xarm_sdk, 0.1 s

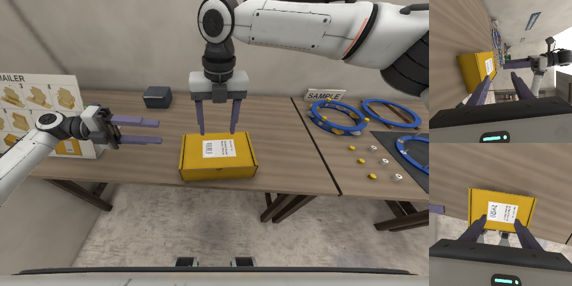R 468 -9 947, 0 0 -100, 5 -100 0, 80. L 457 176 946, 6 -99 -15, 1 -15 99, 60. Base. Head 0 49. Camera 148 0 1252, 66 0 -75, 0 -100 0
right.set_servo_cartesian([467.9, -8.8, 947.3, -180.0, 0.0, 3.1])
right.set_gripper_position(532)
left.set_servo_cartesian([456.9, 176.3, 945.6, 98.9, 0.1, 3.7])
left.set_gripper_position(400)
base.move(0.0, 0.0, 0.0)
head.move(0.0, 48.9)

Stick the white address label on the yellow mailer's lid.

right.set_servo_cartesian([468.3, -9.3, 980.3, -180.1, 0.1, 3.1])
left.set_servo_cartesian([456.7, 176.3, 945.4, 98.9, 0.1, 3.7])
base.move(0.0, -0.1, 0.0)
